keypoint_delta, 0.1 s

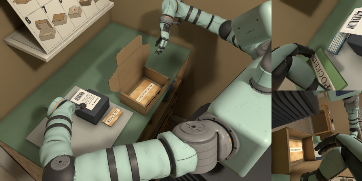R 127 696 837, -41 89 -18, 4 -18 -98, 57, tips 13 5 104, 18 74 105, 3 74 105. L -288 776 478, -2 100 1, 74 2 -68, 81, tips 13 14 101, 18 -94 102, 4 -94 104. Base. Camera 1695, 2 77 63, 100 -3 0

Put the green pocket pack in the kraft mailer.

R500500500499501505500500496t500500500i500500500m500500500 L547490484503499500501501498t499487503i499512504m500508501 B500500500
